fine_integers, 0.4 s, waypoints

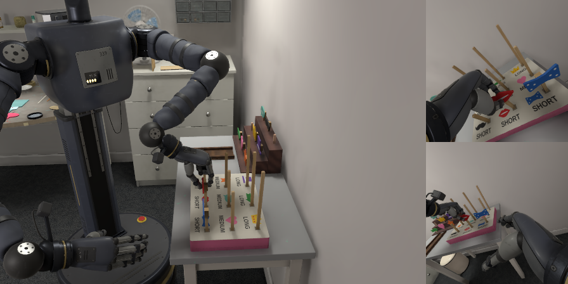R 545 -212 126, -39 80 -46, 88 47 8, 96, tips 15 -12 123, 21 106 124, 4 106 125, -13 107 122, -28 104 102. L 526 86 128, 16 17 -97, -64 -73 -23, 5, tips 15 -33 124, 16 -59 125, 7 -46 63, -10 -43 56, -22 -42 51. Base. Camera 1164 -497 719, -64 62 -46, 70 71 -1
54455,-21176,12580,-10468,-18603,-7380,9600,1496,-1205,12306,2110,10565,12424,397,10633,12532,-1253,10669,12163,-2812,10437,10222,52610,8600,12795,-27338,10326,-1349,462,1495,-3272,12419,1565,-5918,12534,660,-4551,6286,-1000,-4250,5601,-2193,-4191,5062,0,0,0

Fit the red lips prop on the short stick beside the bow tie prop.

54489,-21171,12548,-10470,-18598,-7375,9600,1492,-1200,12307,2112,10562,12425,393,10631,12533,-1256,10666,12164,-2814,10435,10224,52622,8707,12252,-27486,10391,-1234,0,1679,-4774,11950,1817,-4551,12026,651,-4469,6358,-1050,-4202,5669,-2157,-4192,5049,-6,2,1
